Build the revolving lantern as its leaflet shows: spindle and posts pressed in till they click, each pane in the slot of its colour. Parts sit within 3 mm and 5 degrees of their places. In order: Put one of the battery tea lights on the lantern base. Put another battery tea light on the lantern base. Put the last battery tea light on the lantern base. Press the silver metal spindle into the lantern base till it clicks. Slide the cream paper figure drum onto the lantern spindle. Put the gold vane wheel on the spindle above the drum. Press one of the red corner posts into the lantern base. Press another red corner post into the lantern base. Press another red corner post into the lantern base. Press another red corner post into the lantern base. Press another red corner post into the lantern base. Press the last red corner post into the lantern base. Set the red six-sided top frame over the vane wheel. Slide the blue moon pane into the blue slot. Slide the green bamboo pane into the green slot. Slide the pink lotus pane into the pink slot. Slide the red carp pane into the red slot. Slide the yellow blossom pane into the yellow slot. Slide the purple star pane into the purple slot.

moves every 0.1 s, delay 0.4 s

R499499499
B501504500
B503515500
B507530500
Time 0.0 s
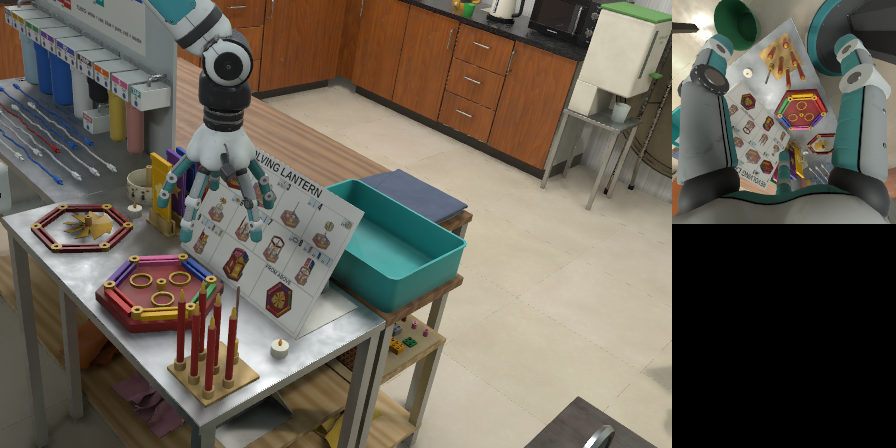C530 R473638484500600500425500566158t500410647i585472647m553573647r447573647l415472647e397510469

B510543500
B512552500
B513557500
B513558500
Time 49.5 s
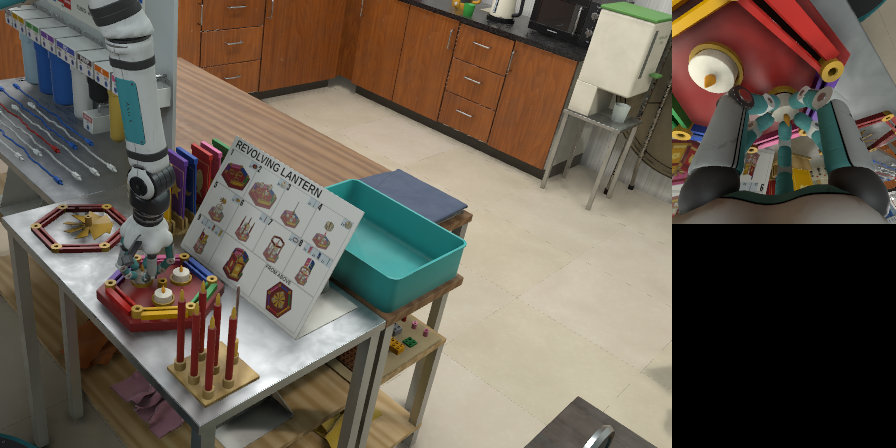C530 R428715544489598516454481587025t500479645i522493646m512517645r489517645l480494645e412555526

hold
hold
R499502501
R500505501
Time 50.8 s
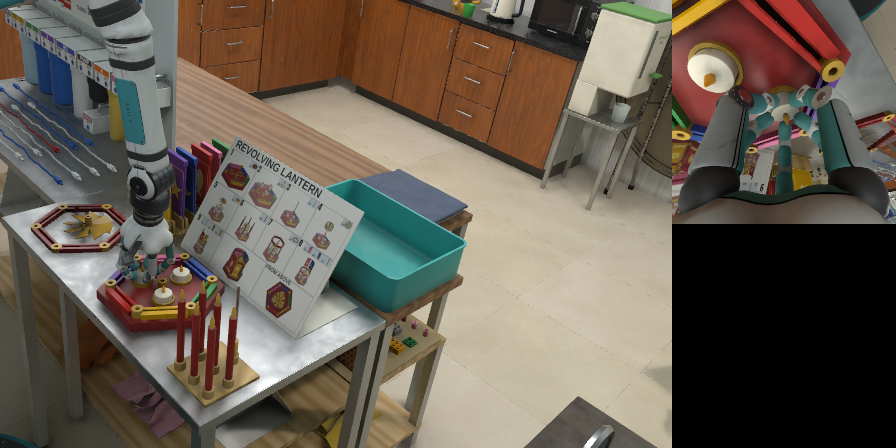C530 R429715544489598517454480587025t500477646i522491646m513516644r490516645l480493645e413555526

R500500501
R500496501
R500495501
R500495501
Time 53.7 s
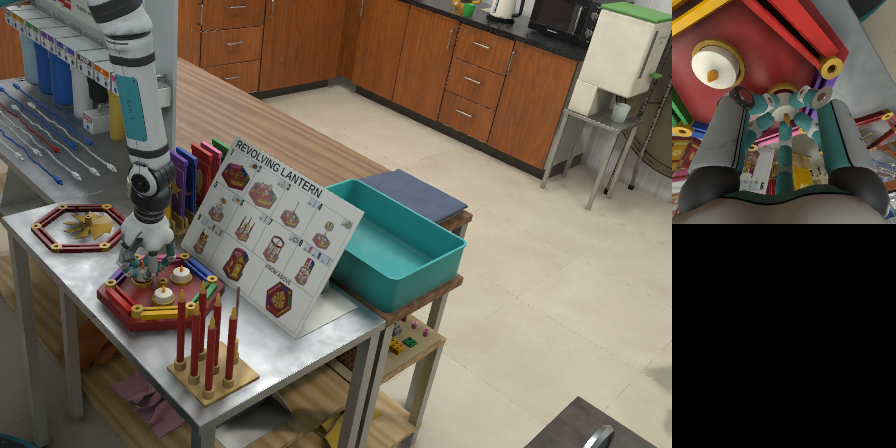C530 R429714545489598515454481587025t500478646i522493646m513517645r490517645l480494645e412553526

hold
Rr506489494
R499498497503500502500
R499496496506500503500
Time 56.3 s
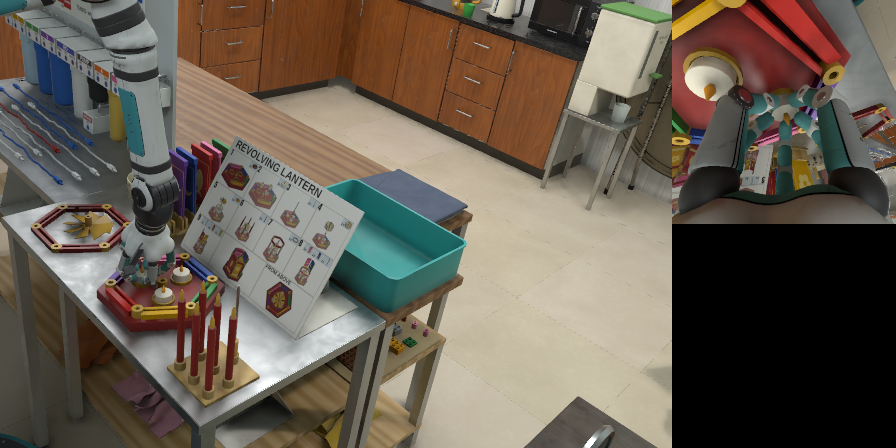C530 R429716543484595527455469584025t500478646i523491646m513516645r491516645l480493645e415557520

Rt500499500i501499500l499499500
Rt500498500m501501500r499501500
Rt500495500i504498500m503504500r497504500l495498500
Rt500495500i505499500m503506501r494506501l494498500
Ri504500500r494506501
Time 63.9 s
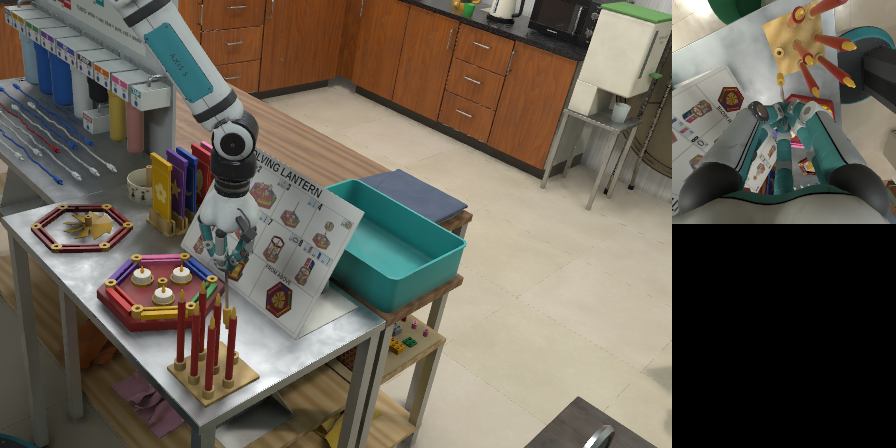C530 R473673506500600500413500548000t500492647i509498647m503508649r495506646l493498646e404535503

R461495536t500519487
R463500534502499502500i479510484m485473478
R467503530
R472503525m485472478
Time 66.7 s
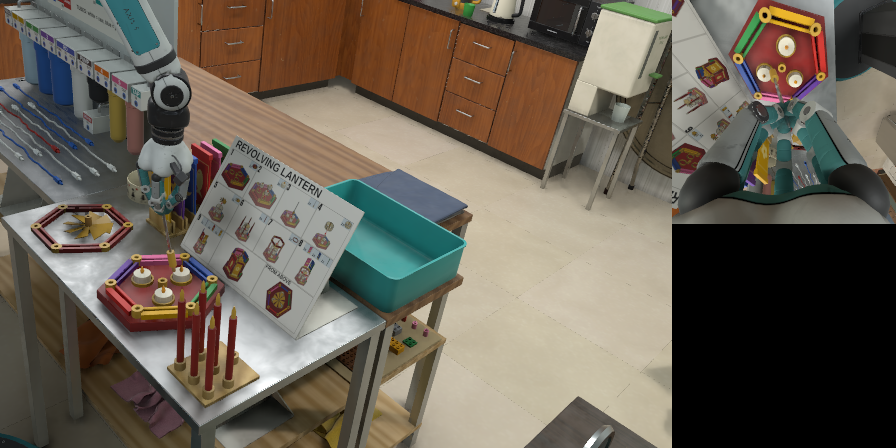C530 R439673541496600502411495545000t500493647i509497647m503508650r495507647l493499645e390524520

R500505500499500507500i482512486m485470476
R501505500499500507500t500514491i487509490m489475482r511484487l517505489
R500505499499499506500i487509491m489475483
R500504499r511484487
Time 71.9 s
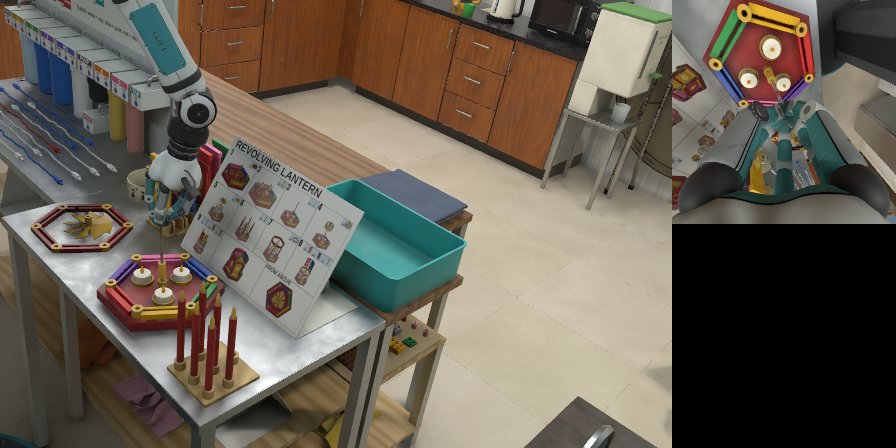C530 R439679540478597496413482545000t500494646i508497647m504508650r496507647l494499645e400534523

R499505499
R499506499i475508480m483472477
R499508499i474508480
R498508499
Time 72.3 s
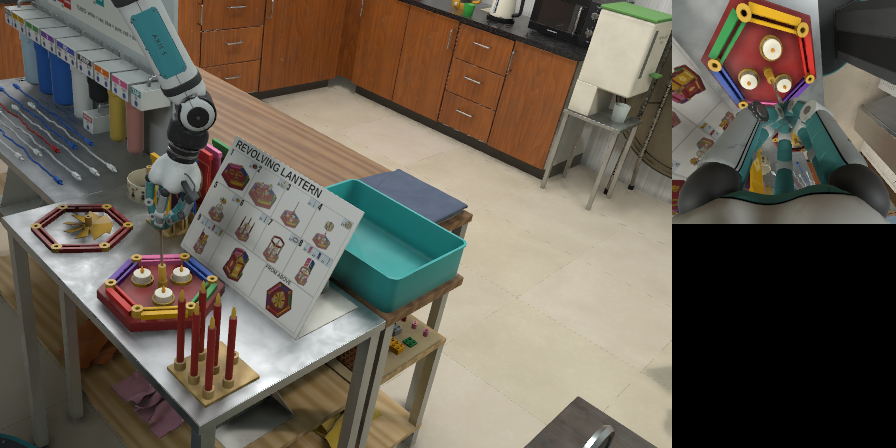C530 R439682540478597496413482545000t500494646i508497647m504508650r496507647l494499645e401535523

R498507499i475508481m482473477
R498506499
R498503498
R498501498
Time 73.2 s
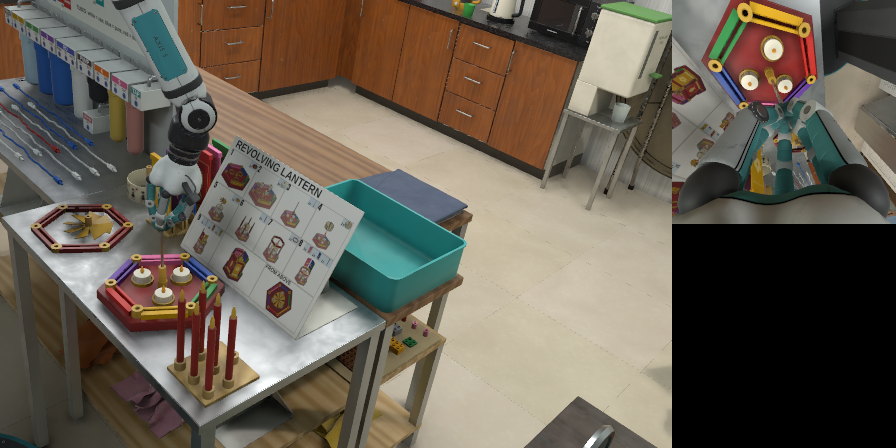C530 R440682540478597496413482545000t500493646i508497647m504508650r496508647l494499645e401536524

Rt500516490i479508484m485476481r513481484l519505486
Rt500507496i491504494m493490493r506492494l508502495
Rt500499500i501500500m500500499r500501500l500501500
Rm501501499l499500500
Rt500499500r500501500
Ri500500499m501500498r500500499l500500499
Rt500498499i501499499m502501499r499501499l499499499
Rt500494499i504498499m505505498r496504499l493498499
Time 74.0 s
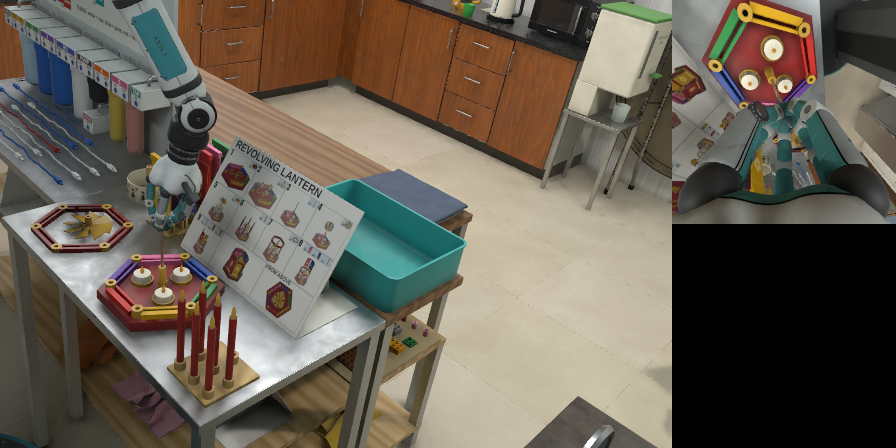C530 R440682540478597496413482545003t500492647i510496647m505510650r495509647l493499645e401535523

Rt500491500i507498500m507507499r493508500l488496501
Rt500492500i505498499m506505499r494506500l487496501
R500499500i503499500m503502500l493497502
Rt500498500r499500500l499499501
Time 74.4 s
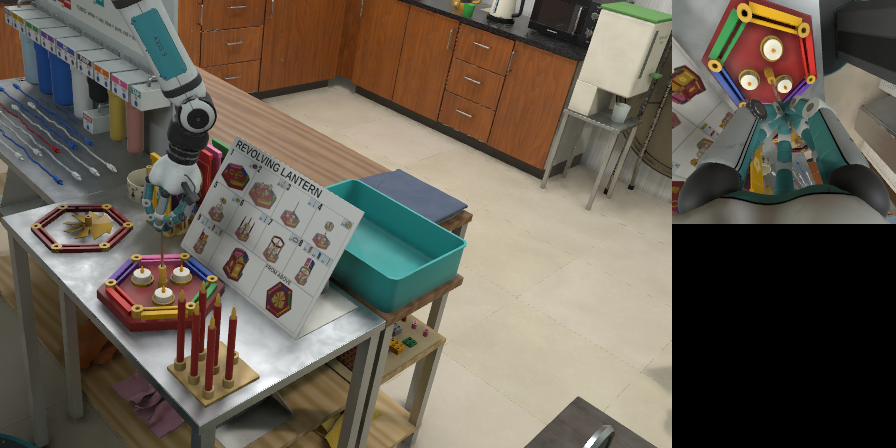C530 R439682540478597496413482545007t500490646i513496647m506511648r494510646l491498645e401535523

Rl502500501
Rm499500499r501500500l503500500
Rl502500500
Rm499500500
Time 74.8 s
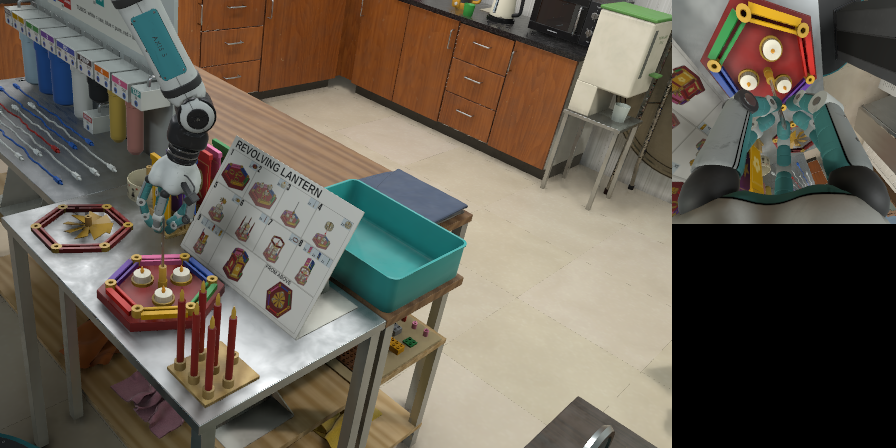C530 R439682540478597496413482545023t500481646i518494646m512516647r488516646l479494646e401535523

R499498499
R499495499
R499492499
R499485499
R499479500t500499500i502500500m501501500r499501500l498500500
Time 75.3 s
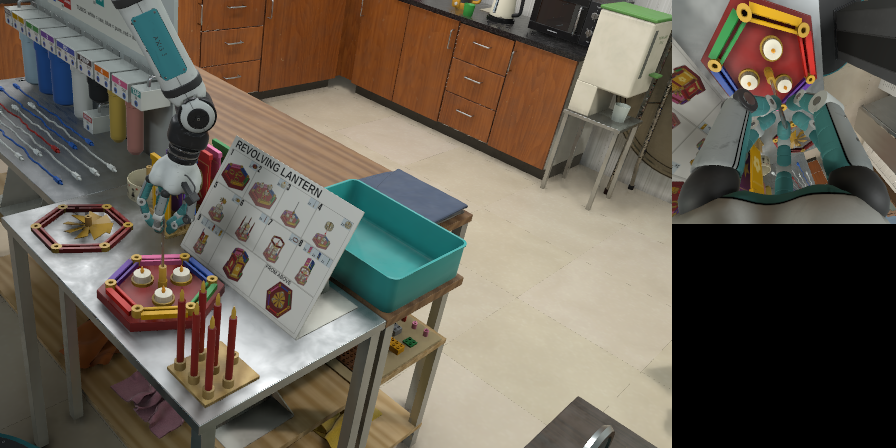C530 R439682540478597496413482545023t500481646i518494647m511516647r489516646l482494646e401535523

R498478503t500495500i505499500m503504500r497504500l495499500
R496481508
R493483518500501499500l497499500
R490485529m501501500
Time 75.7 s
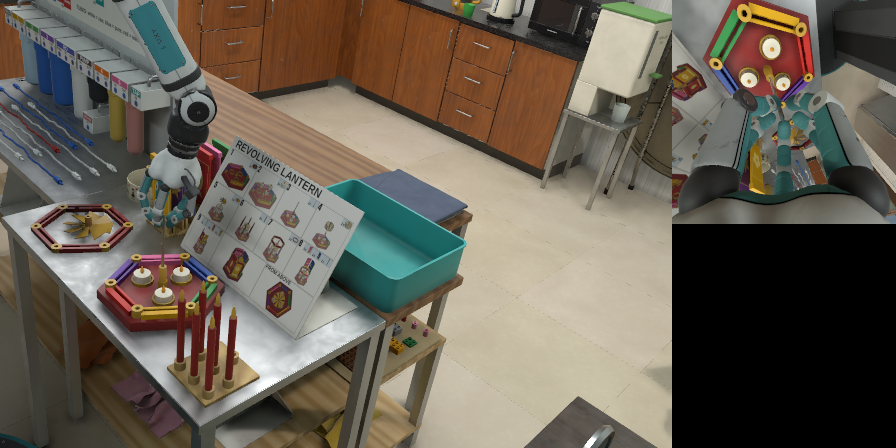C530 R439676540478597496413482546023t500481646i518494647m511516647r489516646l482494646e398532522

R485488539500501498500
R483490546501500498500
R481492549501500498500
R481495549501501497500
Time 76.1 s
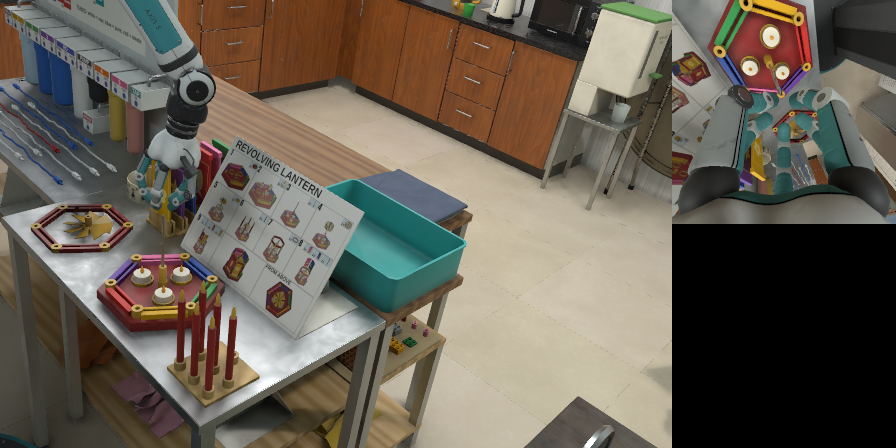C530 R438669546479598496413483546032t500476646i522493646m514519647r486519646l478493646e394528523

R481499550501501497500
R481502550502500497500
R481503550502500497500
R481503549501501497500
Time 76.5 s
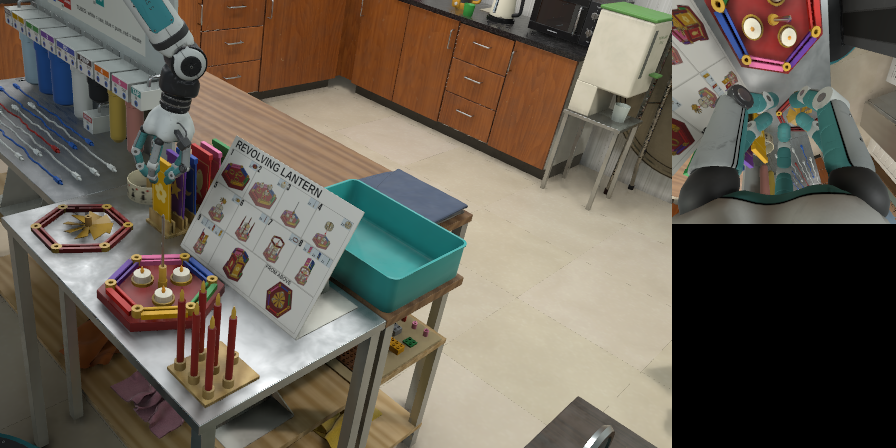C530 R431666566482598496413486547032t500476646i523493647m514519647r486520646l477493646e388527531

R481503549501501497500
R480502549502500496500
R481504549502500496500
R482507548502501497500
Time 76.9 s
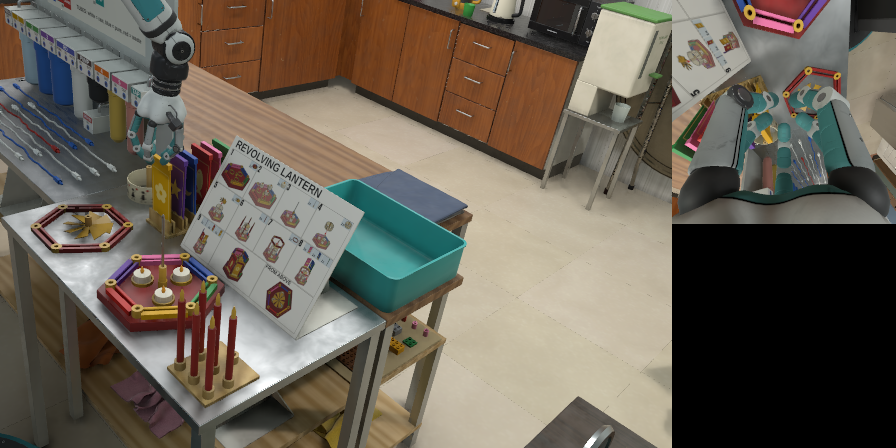C530 R424667588487599497412490547032t500476646i523493647m514519647r486520646l477493646e383529542

R484514547501501497500
R485519545501500497500
R486525543502500497500
R487529540502501498500
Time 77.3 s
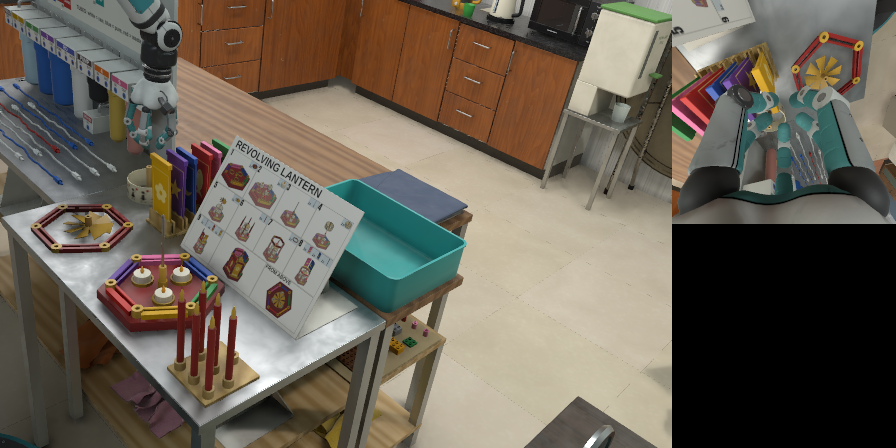C530 R416669613493600498412495548032t500476646i523493647m514519647r486520646l477493646e377536555

R489531537502501498500
R490531534
R492528529501500498500
R494525523
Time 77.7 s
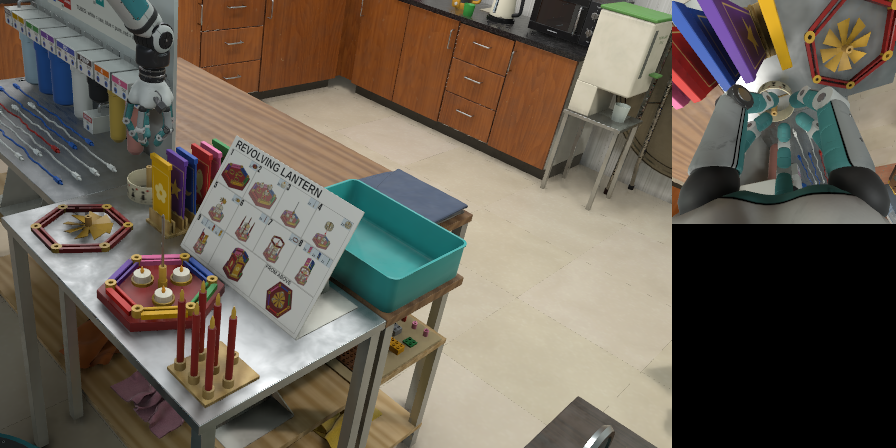C530 R411680632497600499412498548032t500476646i523493647m514519647r486520646l477493646e375549567

R495520518501501499500
R496516513
R498511508
R499506504
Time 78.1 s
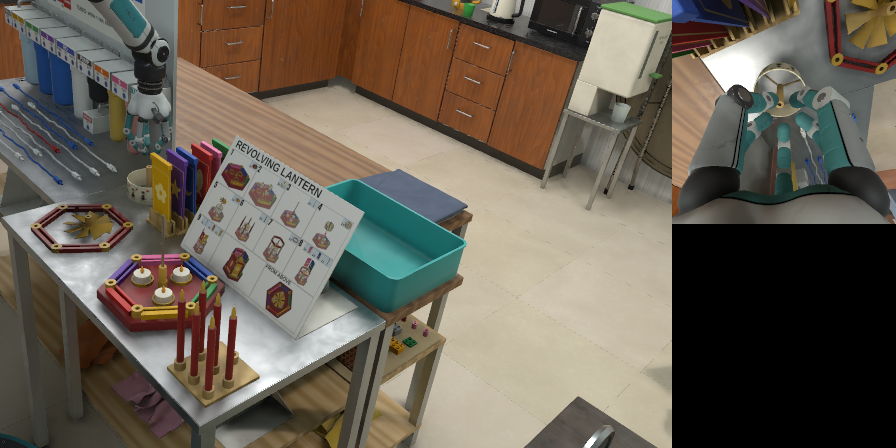C530 R408691645499600499413500549032t500476646i523493647m514519647r486520646l477493646e374561574

R499502501
R500500500
R500500499
hold
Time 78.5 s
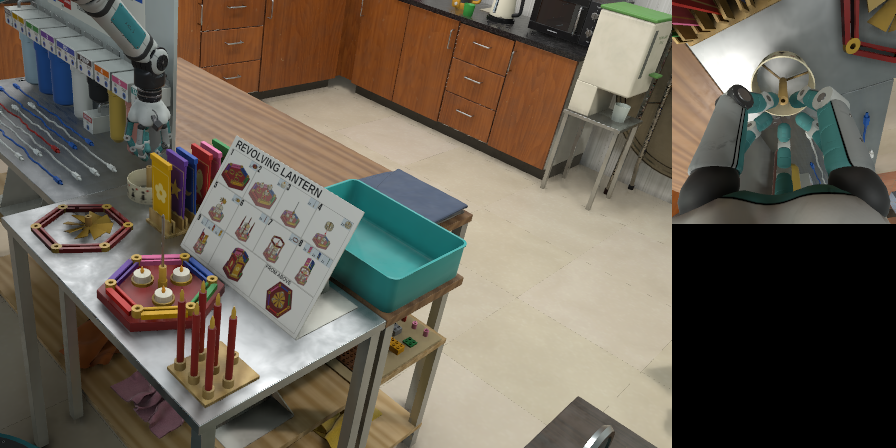C530 R407698650499600499413500549032t500476646i523493647m514519647r486520646l477493646e373571578

hold
hold
hold
hold
R501498498
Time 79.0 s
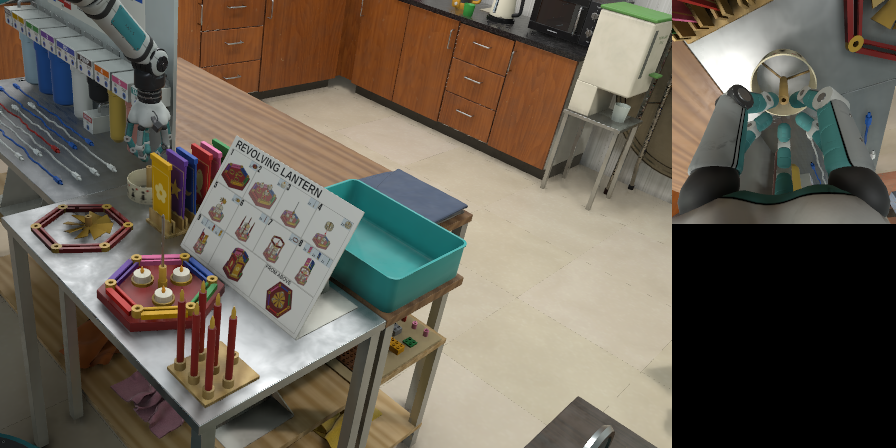C530 R407699651499600500413500549032t500476646i523493647m514519647r486520646l477493646e373572578

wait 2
R500499498
hold
R500500498
R500504499501500499500
R500509499
R500515499
R500519498
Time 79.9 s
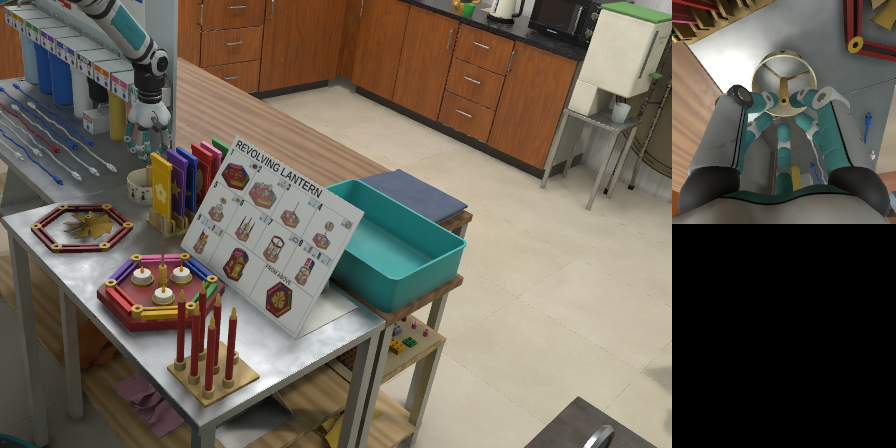C530 R407699650499600500413500549032t500476646i523493647m514519647r486520646l477493646e373572578

R500518498
R500513499t500502500i497501500m499498500r501498500l502500500
R500508499t500504500i495501500m497496500r502497500l504501500
R500504499t500504500m497496500r502497500l504501500
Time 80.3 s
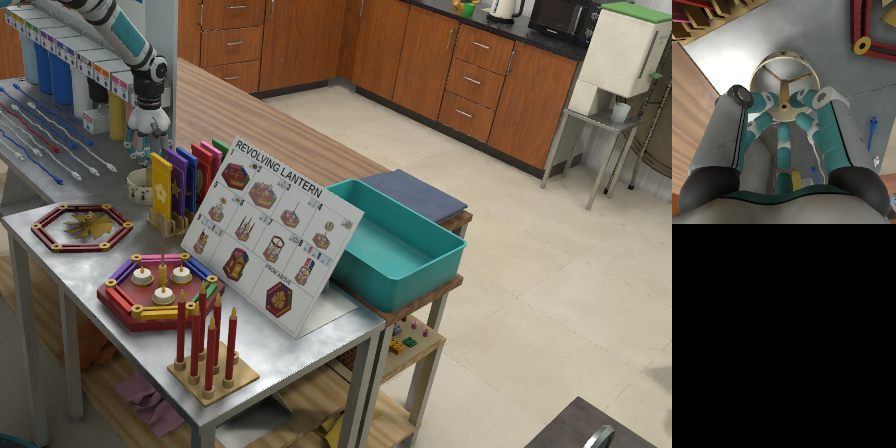C530 R407705650500600500413500549032t500476646i523493647m514519647r486520646l477493646e373577579

Rt500504500i495501500m497496500r503497500l504501500
Rt500504500i495502500m497495500r503497500l505501500
Rt500504500i495502500m497495500r503496500l505502500
Rt500504500i495502500m497495500r502496500l505502500
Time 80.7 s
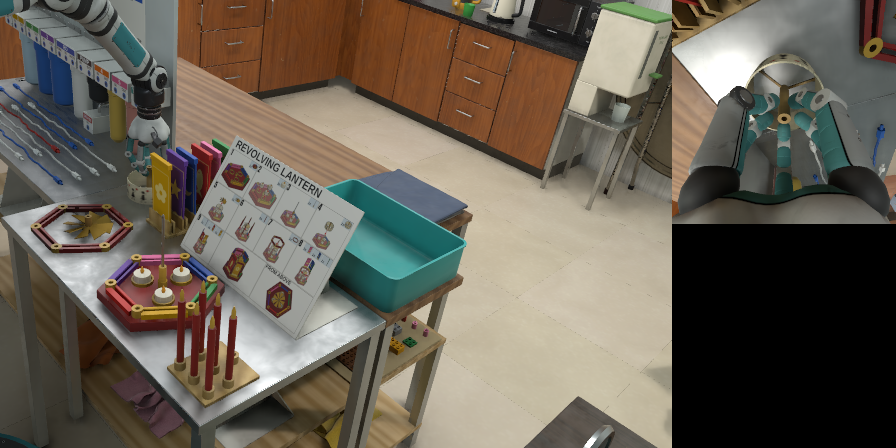C530 R407709651500600500413500549027t500479646i520494647m512517647r487518646l480493647e374580580

Rt500504500i495502500m496495500r502496500l505502500
Rt500504500m499499499r503496500l501500499
R500498498t500499500i499500499r503496500l500500499
R500494498t500502499i495501498m497496498r501498499l504501498
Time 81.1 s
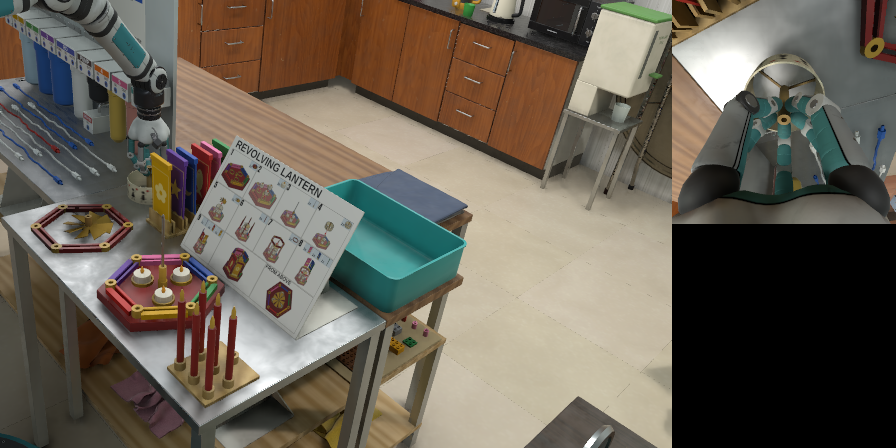C530 R407710651500600500413500549015t500484646i514495647m509512647r490514647l485495647e374580580

R499490495t500507496i489504493m492489494r505493494l512504494
R495485488t500512493i482506489m489485490r509488490l518506490
R491481478500499500500t500514492i480507487m488483487r511486488l520507488
R488476468t500513493i480506488r511486489
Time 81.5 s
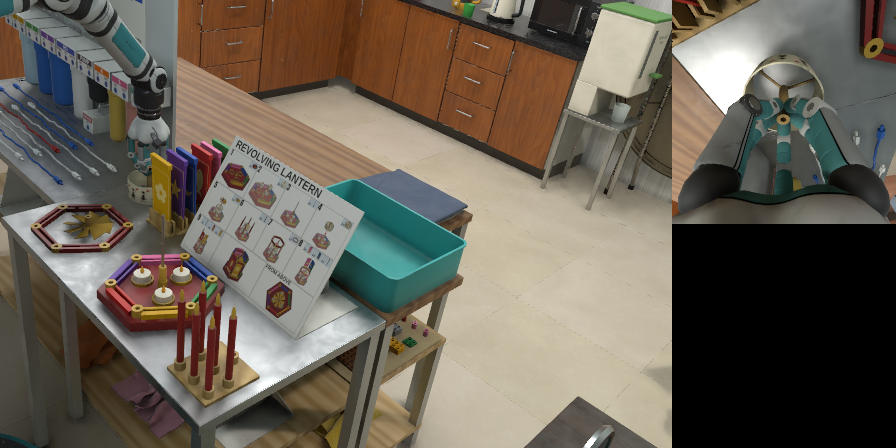C530 R407709650500600500413500549013t500485647i513496648m508511647r492511648l485495647e374580580

R487473461500500501500
R488470456500500501500t500512493i480505488m487484488
R490469453
R493469451
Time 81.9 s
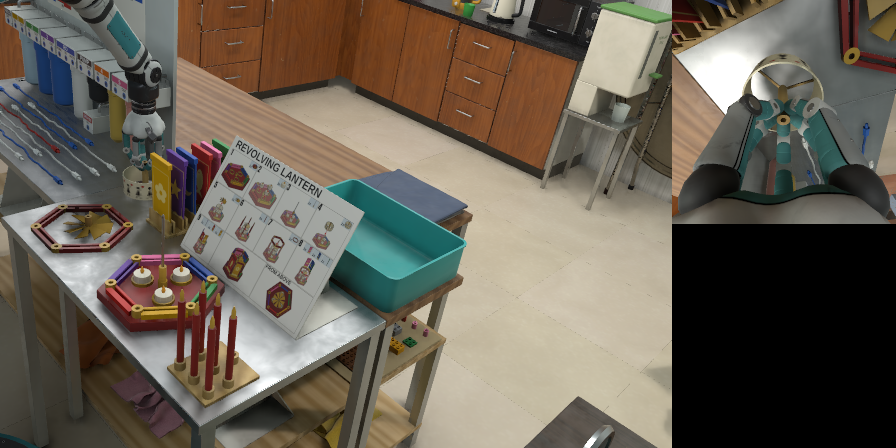C530 R403702642500600501413500549009t500487646i512497647m507509647r492510646l487496647e372566577

R497469450
R503470450499499501500
R509470451
R515471452
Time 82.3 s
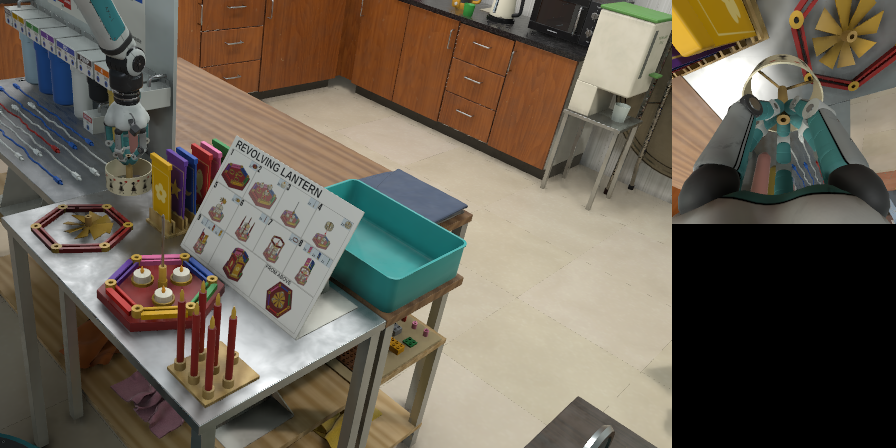C530 R398691626500600501413499549009t500487646i511497647m507509647r492510646l487496647e371550570

R518471453
R521472453499499499500i480504487r511487490
R523472454
R525472455i480501488m486487489l520503488
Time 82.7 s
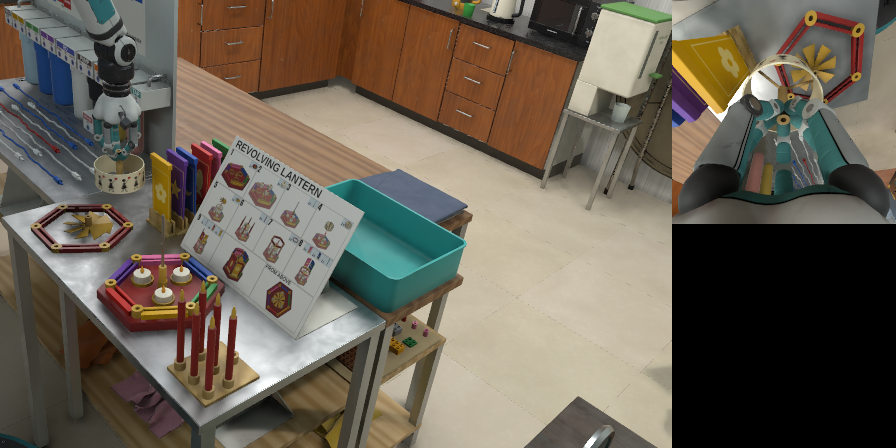C530 R400677603499600501412499548009t500487646i511497647m507509647r492510646l487496647e370529553

R527473456
R529475456
R531478456500499499500
R533481456
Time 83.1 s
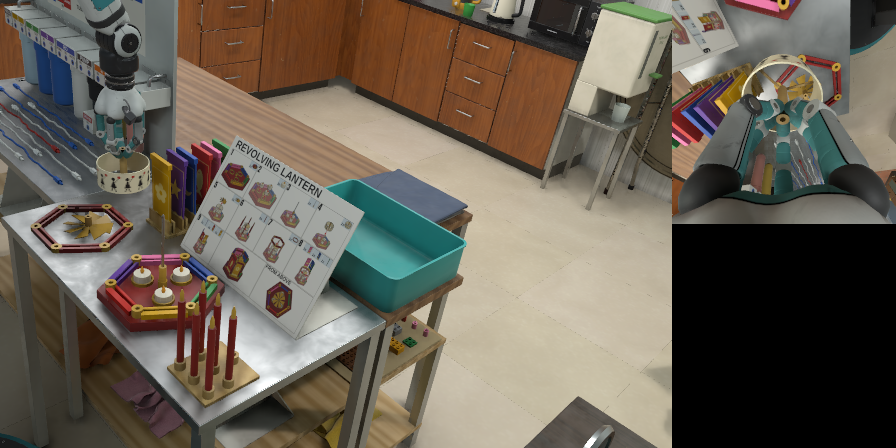C530 R409665583500600501412500547009t500487646i511498647m508508647r492510646l486497647e370519538

R534485456i480500487m486488488r512488490l521502488
R534488458499500500500
R532491462
R527494466i480499488m486489489r513489490
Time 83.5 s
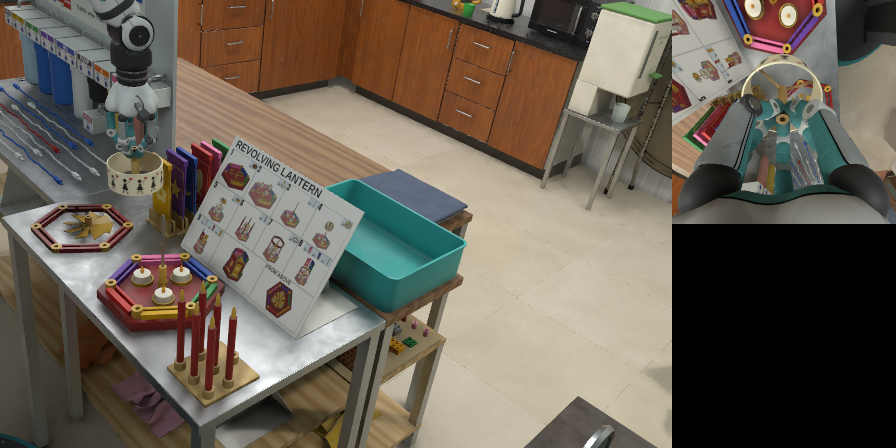C530 R421656564501600502411500546009t500486646i511498647m507508647r492510646l486497647e370513525

R523496472
R518498478t500512493i482498490m487490491r512491492l519502489
R512501484t500510495i485497492m489494494r510494494l516501492
R507507491
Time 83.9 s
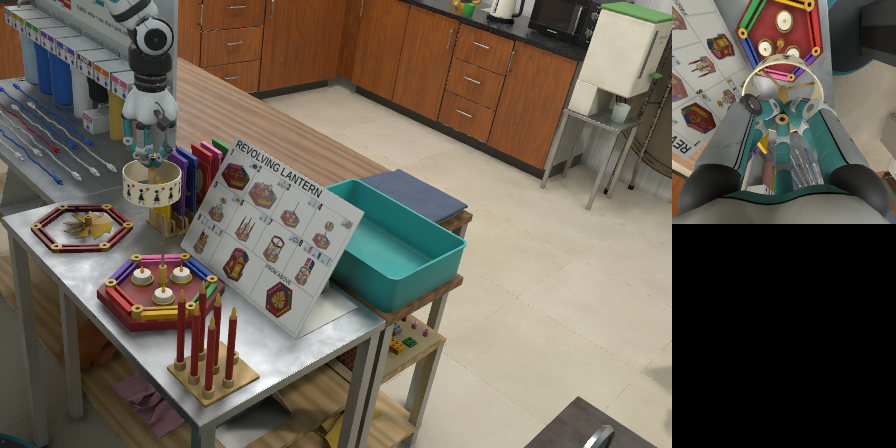C530 R432652549500600501411500546009t500486646i511498647m507508647r491509646l486496647e372513519

R503510496t500510494l517501491
R500509499t500511494
R500506499m491493494r506492495l518502490
R499503499m492493494r506489493l518503489
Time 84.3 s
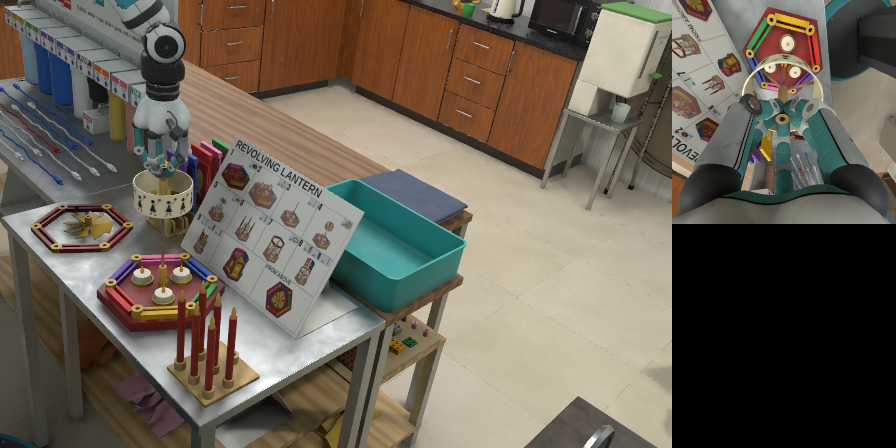C530 R439652541500600501411500546009t500486647i511497647m507508647r492510646l486496647e375513515

R499501499
hold
hold
hold
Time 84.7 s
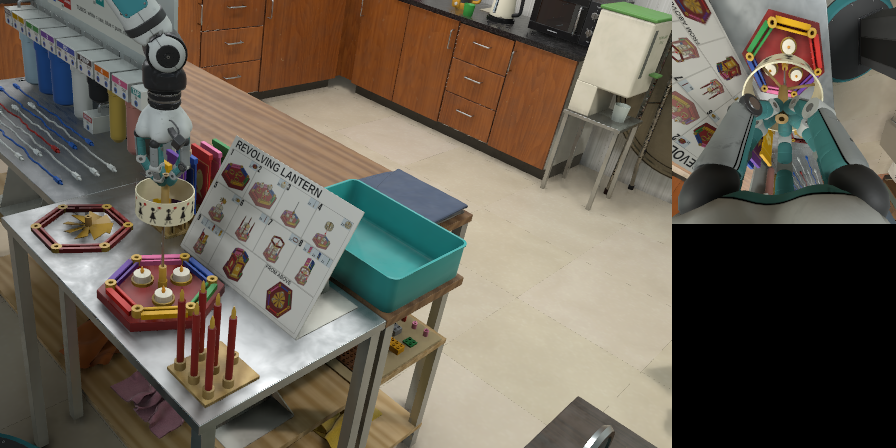C530 R440656540501600501411500546009t500486647i511496647m506509647r493511646l486495648e378515516

hold
Ri486499493m492494495r506490494
R498500499
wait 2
Rt499512493m493494495r506490493
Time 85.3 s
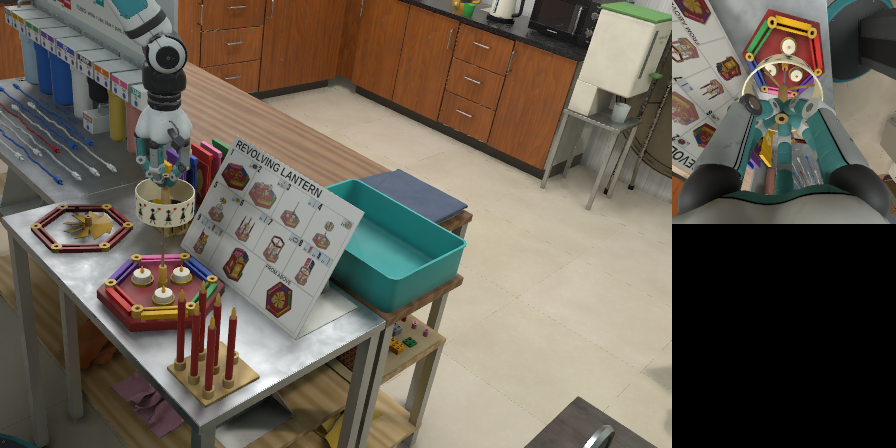C530 R440656541501600501411500546009t500486647i511496647m506509647r493511646l486495647e378515516

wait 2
R498502499
R498505499
R498507499
R499510499
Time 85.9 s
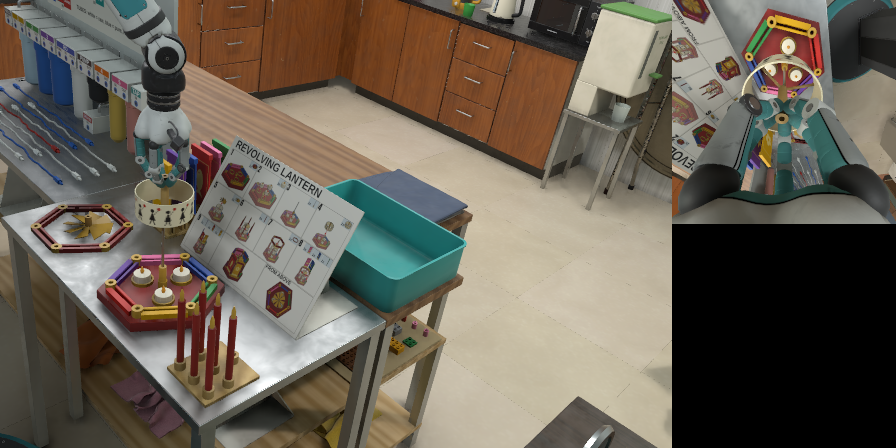C530 R439656541501600501411500546009t500486647i511496647m506509647r493511646l486495647e378515516

R499516499
R499524499
R500530499
R500534499t499512493i487499493m494494496r506489493
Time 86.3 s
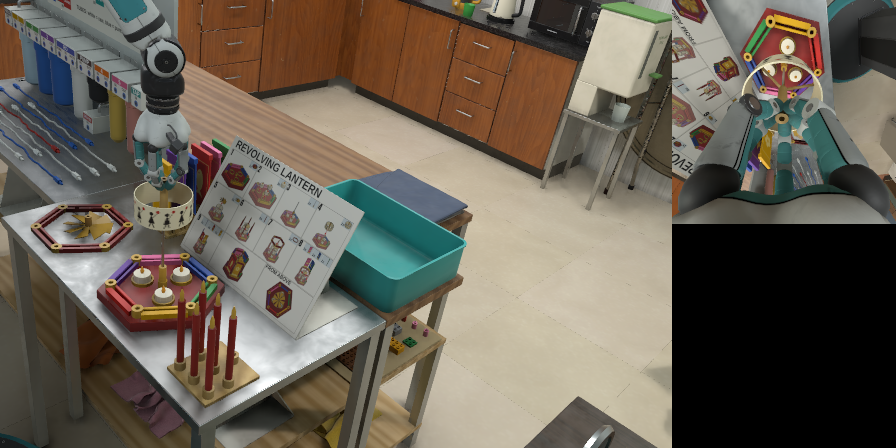C530 R439659541501600501411500546009t500486647i511496647m506509647r493511646l486495647e380517517

R499534499t499513492i486499492m494494495r506488492l519503488
R499532499t499512493i487499493m494495496r506489493l519503489
R499528499t499513493i485499492m493493495r507487492
R499523499t499512493i487499493m494495496r506489493l518503490
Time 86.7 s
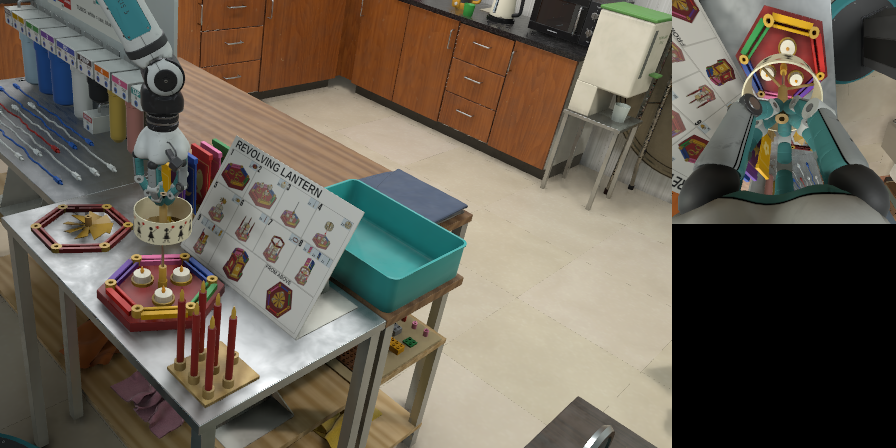C530 R439670541500600501411500546009t500486647i511496647m506509647r493511646l486495647e389523520

R499518499t499512493
R499514499t499512493
R499509499t499512493l519503489
R499504499t499513493
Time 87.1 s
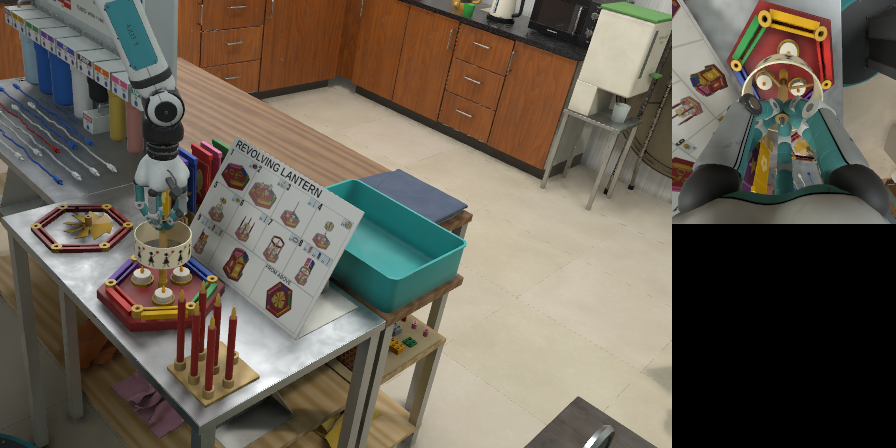C530 R439683541500600501411500546009t500486647i511496647m506509647r493511646l486495647e395529523

R500501500
Rt499513492i485499492m494493495r506487491l520504488
Rt499514492i483500491m492492494r507485490l522504487
Rt499515491i482500490m491490493r508484489l523505486
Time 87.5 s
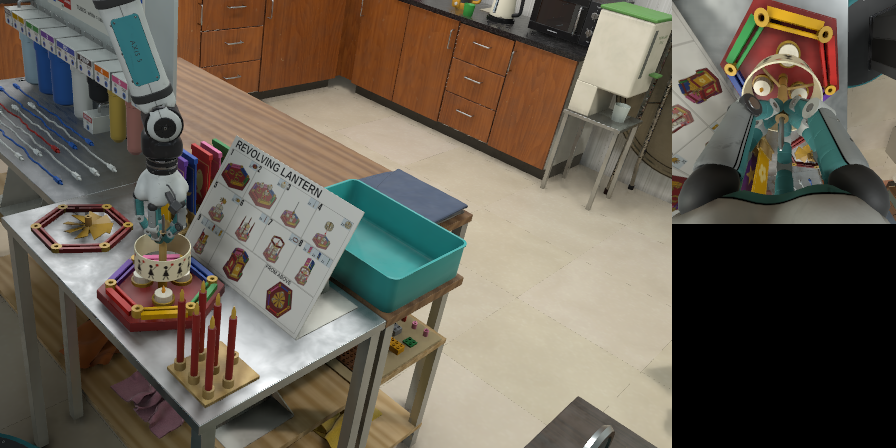C530 R439689540500600501411500546009t500486647i511496647m506509647r493511646l486495647e399534524

Rt499509495i489500494m495494496r505490494l514503492
Rt500502499i498500499m499499499r501498499l502500499
Rt500499500i501500500m500501500r500501500l499500500
Rm500501500r500501500
Rt500499500i501499500m500501500r499500500l500500499
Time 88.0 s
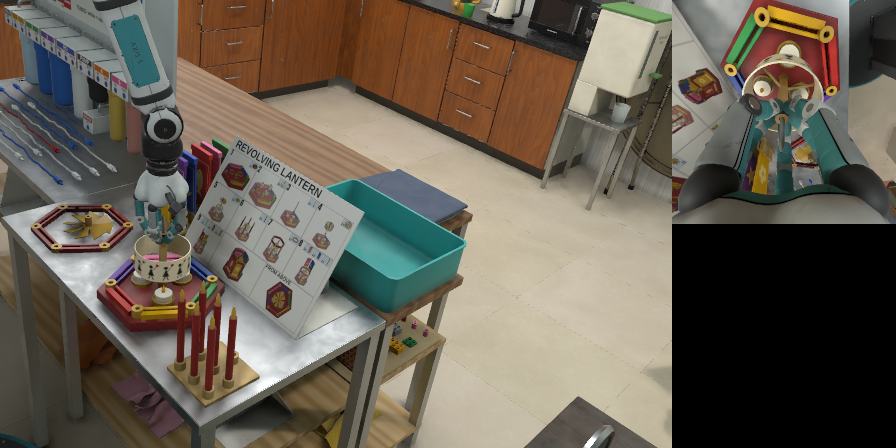C530 R439689541501600501411500546011t500485647i512497647m507510647r493512646l485495648e399534525

Rm501501500r499500500l499499500
R499499499t500496499i504498499m502503499r498503499l496498499
Rt500492499i510496499m506509499r494507500l493497499
Rt500492500m506509500r494507501
Rt500496500l496499500
Rm502503500
Ri501500500
